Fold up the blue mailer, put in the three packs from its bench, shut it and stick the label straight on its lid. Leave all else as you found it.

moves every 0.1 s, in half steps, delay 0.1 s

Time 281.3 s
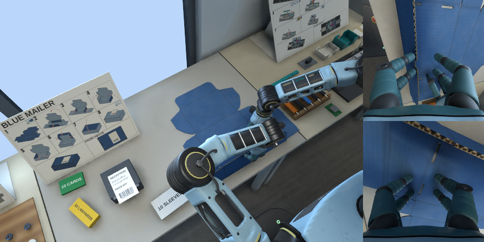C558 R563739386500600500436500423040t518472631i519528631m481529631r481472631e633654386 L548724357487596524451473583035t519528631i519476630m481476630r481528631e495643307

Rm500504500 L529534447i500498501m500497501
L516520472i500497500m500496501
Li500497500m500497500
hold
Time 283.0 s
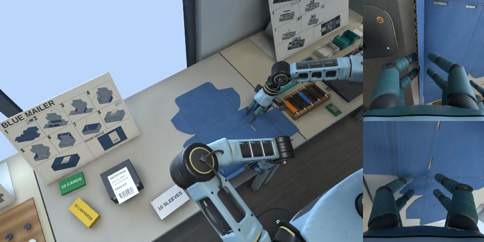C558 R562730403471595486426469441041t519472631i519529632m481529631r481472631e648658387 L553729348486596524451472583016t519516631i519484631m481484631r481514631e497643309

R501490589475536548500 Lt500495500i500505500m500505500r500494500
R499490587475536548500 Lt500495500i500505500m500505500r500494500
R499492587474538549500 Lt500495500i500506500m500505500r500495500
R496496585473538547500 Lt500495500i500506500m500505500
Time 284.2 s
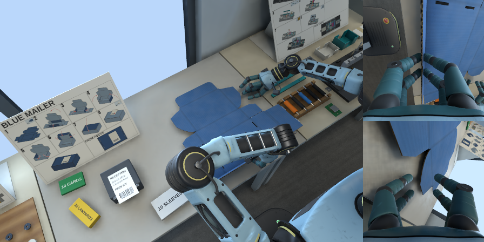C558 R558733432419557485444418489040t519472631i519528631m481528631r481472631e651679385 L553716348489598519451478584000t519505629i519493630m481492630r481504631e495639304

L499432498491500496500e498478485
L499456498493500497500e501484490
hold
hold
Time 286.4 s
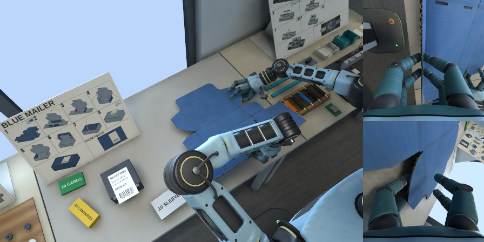C558 R544733428419556485445417489040t519472631i519528631m481528631r481471631e642680386 L553710348491598516450482585000t518505629i519493630m481493630r481505631e494636302

R480492513504498502500 L501590494511500507500
Rr500501501 L501580494510502505500
R494494501 L501564494509502504500
Rr500501500 L500540496507502503500
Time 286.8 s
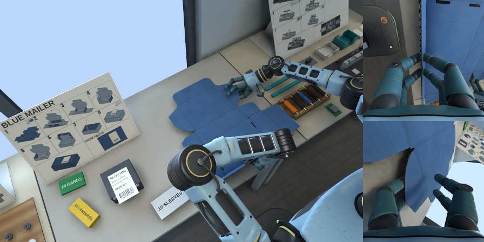C558 R540732430418555484446417486040t519472631i519528631m481528631r481471631e637681385 L553724348487597522450475583000t519504629i519492630m481493630r481505631e496641307

L502520496
L501506497t500477484i500539466
hold
hold
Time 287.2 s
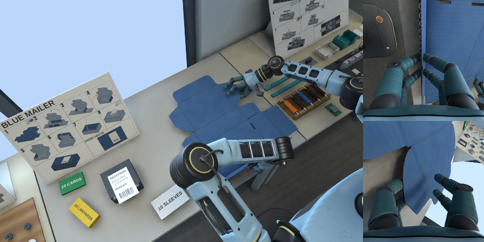C558 R540732430418555484446417486040t519472631i519528631m481528631r481472631e636681385 L553729347486596524451472582000t519504629i519492630m481493630r481505631e497643309

B504500500
L499500498498502501500 B514502500
B526503500
Rt499501500 B536504500
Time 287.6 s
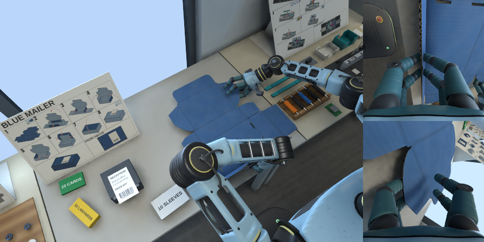C558 R539731432418555484447417486040t519472631i519528631m481528631r481473631e635681387 L552729349486596525451471582000t519504629i519492630m481493630r481505631e496643310

B538504500
B533504500
B521502500
B511503500
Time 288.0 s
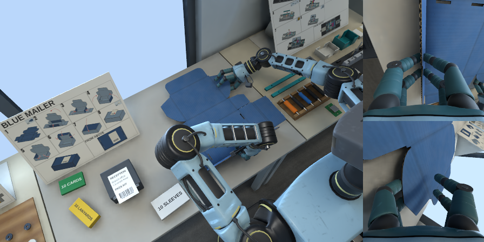C558 R529733445418556484446417486040t518472631i519528631m481528631r481473631e626681399 L543729362486596524451473583000t519504629i519493630m481493630r481505631e487643322

Rt501501500 B512509500
L501500494 B520517500
B525520501
B520516501
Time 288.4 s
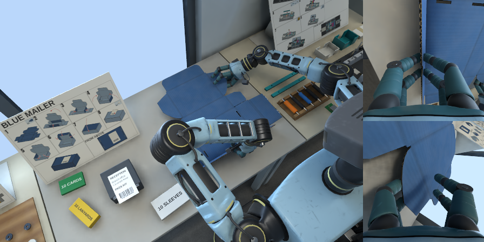C558 R525731447418555485447416486040t519472631i519528631m481528631r481473631e620681402 L538729364485596525452471583000t519504629i519493630m481493630r481505631e481643326

hold
Rt500500499 Lt500477485m500539466
hold
hold
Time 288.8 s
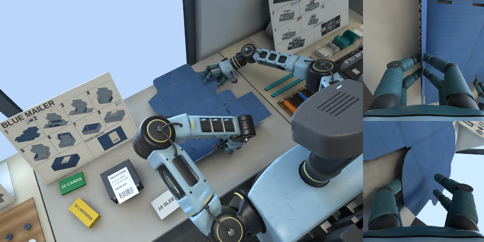C558 R516732450418556484446417486040t519472631i519528631m481528631r481473631e614681405 L530729367486596524451472583000t519505629i519493630m481493630r481505631e475643328

hold
hold
Rt500501501
hold
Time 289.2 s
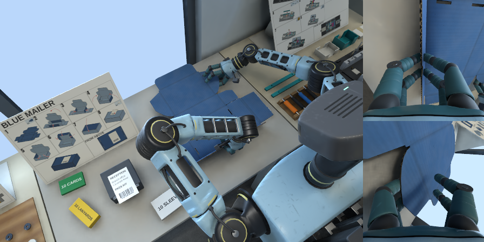C558 R517732450418555484446417486040t519472630i519528631m481528631r481473631e614681405 L531729367486596524451472583000t519505629i519493630m481493630r481505631e475643328

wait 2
L499498498t500480488i500535472m500535472r500464470
L499498498500500500500t500491496i500517491m500517491r500483490
L501496497t500501500i500499500m500499500r500501500
Lt500503500i500497500m500497500r500503500
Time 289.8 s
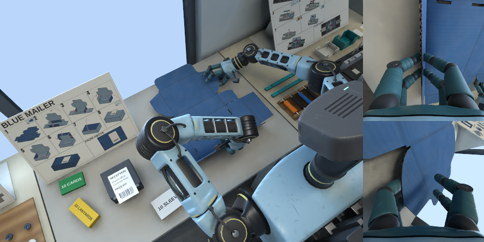C558 R517732450418555484446417486040t519472631i519528631m481528631r481473631e614681405 L531729367486596524451472583000t519505629i519492630m481492630r481505631e475643328

Rt499500500 L501496497t500504500i500496500m500496500r500504500
L501496497t500515501i500486500m500486500r500517500
Lt500520501i500481500m500481500r500523499
L500492496500502500500t500516501i500486500m500485500r500517500
